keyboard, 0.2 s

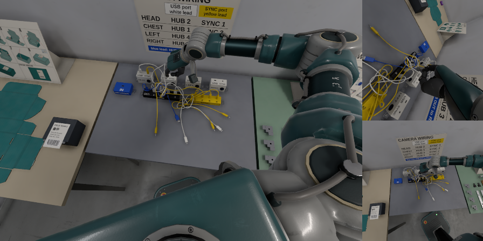R -2 555 489, 23 91 35, -97 20 12, 0, tips 33 79 94, 29 110 121, 5 40 64, -10 37 60, -22 37 55. Base. Head -18 65. Camera 741, 0 91 41, 100 0 0

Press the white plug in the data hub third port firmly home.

> d1 f10 w1 k1 e1
